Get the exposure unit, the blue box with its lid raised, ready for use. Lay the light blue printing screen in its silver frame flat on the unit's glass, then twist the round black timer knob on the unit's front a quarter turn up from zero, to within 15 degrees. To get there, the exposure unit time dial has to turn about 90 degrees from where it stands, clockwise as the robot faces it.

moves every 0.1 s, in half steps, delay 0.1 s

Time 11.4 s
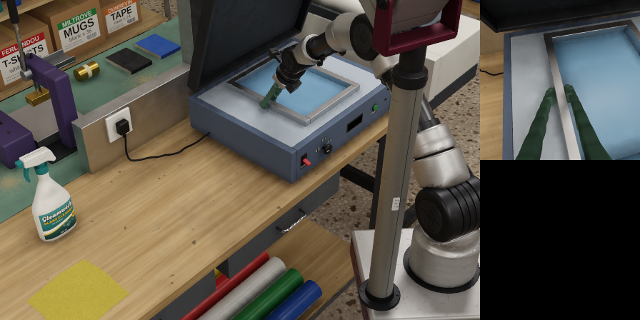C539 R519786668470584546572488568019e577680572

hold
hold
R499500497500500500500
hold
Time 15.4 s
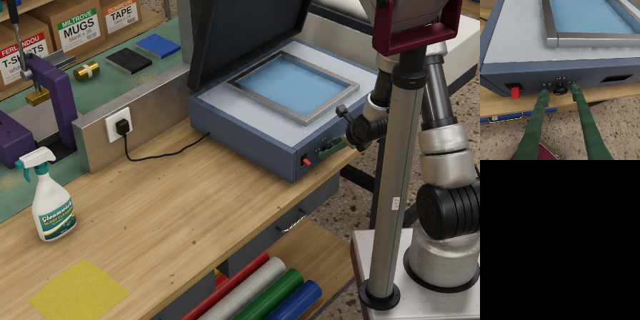C539 R561804632466573560567474570046e594671569

R497502501502500501500
hold
hold
R500498496500500500460
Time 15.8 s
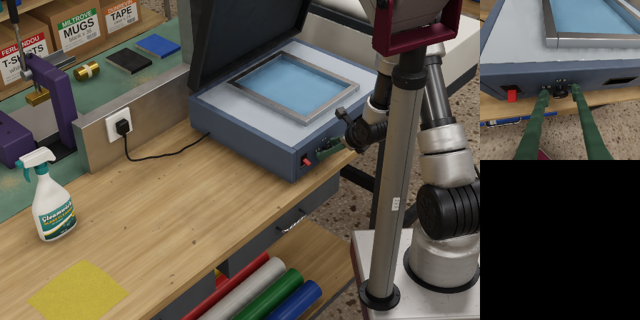C539 R560805633465572560567474570046e594672570

R499498497500500500460
R499498497500500500460
R498500496500500500471
hold
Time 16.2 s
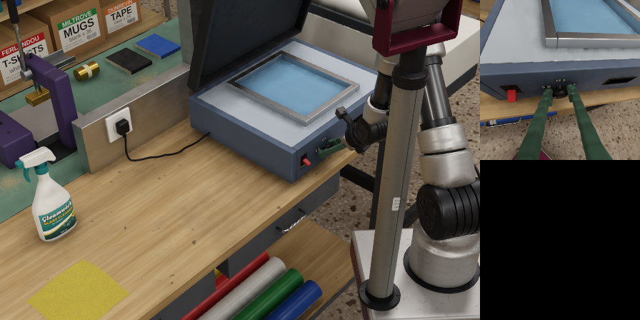C539 R560805633465572560567474569029e594672569

hold
R498500496493500507500
R498500496486500515500
R498500496480498521500
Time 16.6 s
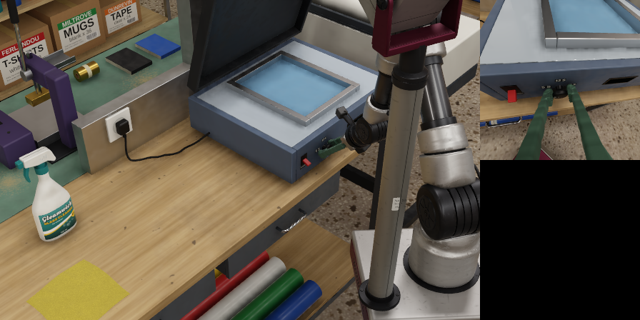C539 R560805633462573557568481570029e599672571

R498500496475498525500
R498500496475498525500
R498500496475500525500
R498500496475500525500
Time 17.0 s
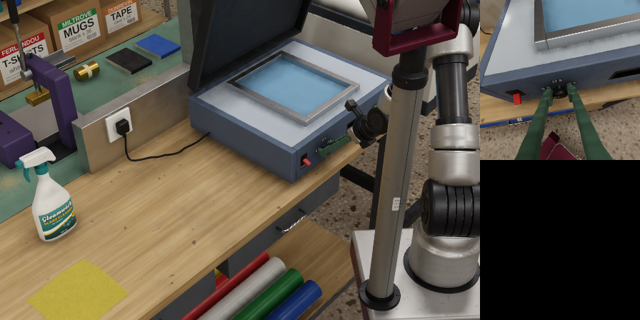C539 R560805633449574543569505572029e623676575

R499500494474500526500
R499500497474500526500
R501500498476500527500
R503498499476502527500
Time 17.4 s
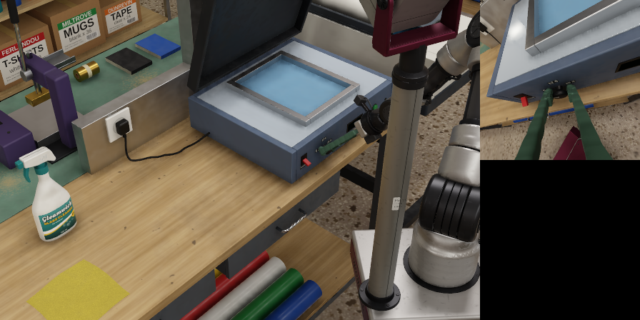C539 R559805633436571528565532568029e658697579

R504498500476502527500e632700507
R504498500476502527500
R506498501475502529500
R506498501475502529500
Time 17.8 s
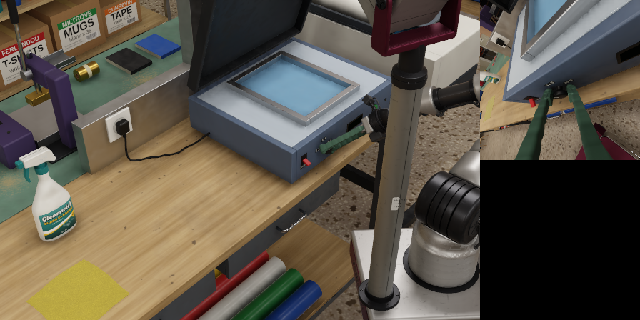C539 R559805632423562514557557559029e680730577

R506498501473502528500
R508498503474502526500
R508500503474502526500
R508500503474502526500
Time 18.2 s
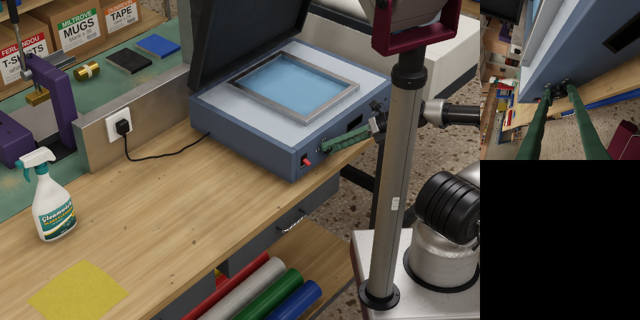C539 R559804632411546504543578545029e685755574

R508500503474502526500
R508500503473502525500
R510502504474502524500
R510502504478502520500
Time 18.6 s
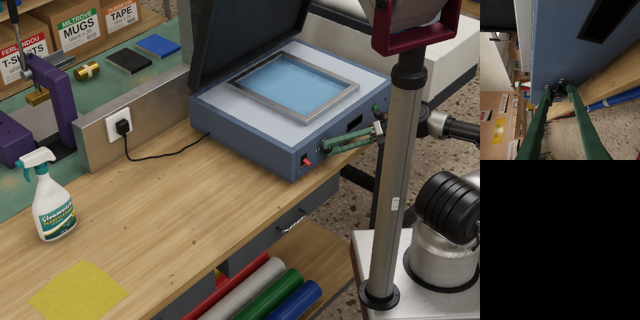C539 R558804632403526495524594526029e683773571

R510502504484502514500e479530511
Re483508516
hold
hold
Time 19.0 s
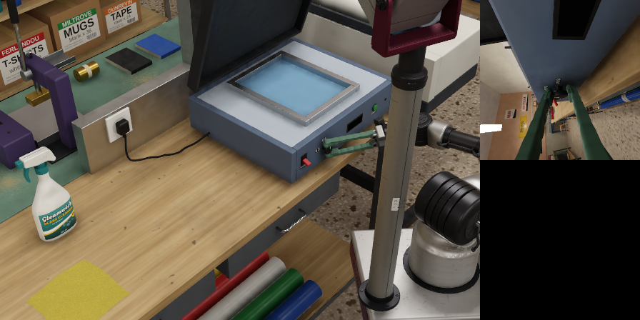C539 R558804632402519494517597519029e683776571

R510502504500502500521
hold
hold
hold
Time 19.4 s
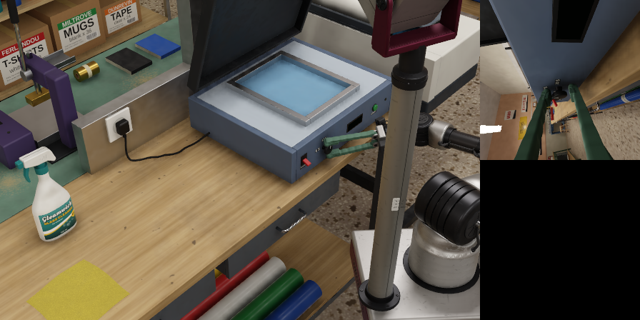C539 R560804633402519495517597519050e683776570

R501498494500500500507
R529494492
R558486489500500500514
R578468485
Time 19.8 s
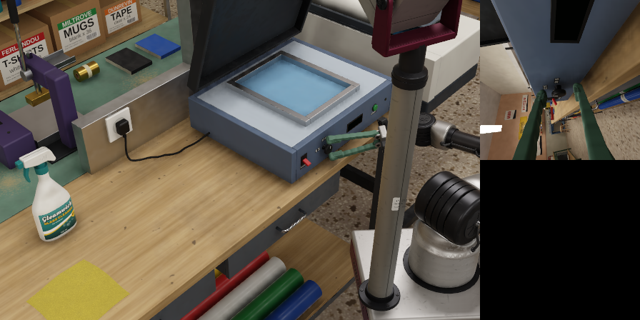C539 R566803632402519495518597519070e687775566

R585454484500500500510
R573454489
R555460492500498500500
R528476494
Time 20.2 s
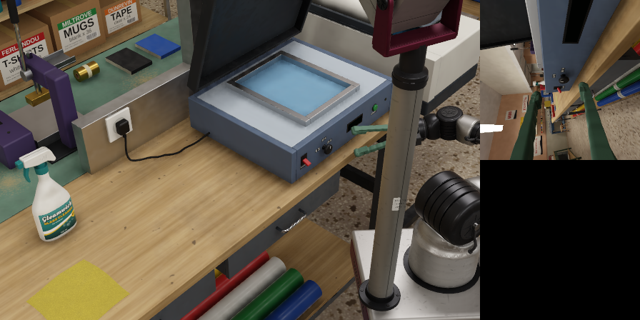C539 R581795630402519495518597519080e695768558

hold
hold
hold
hold
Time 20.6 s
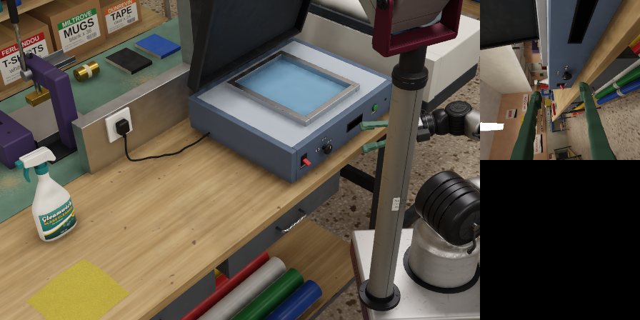C539 R583793630402519495518597519080e695767558

hold
hold
hold
hold
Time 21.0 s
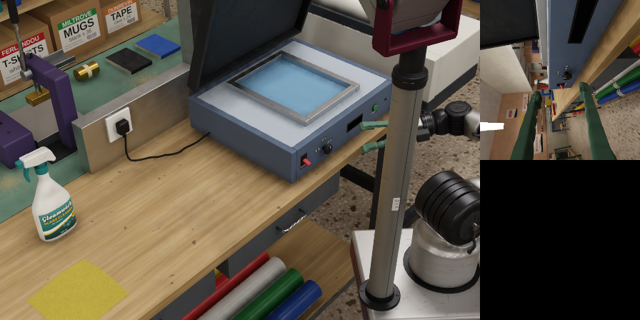C539 R583793630402519495518597519080e695767558

hold
hold
hold
hold
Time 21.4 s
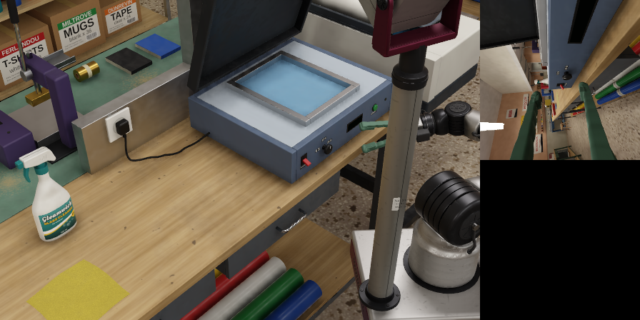C539 R583793630402519495518597519080e695767558

done
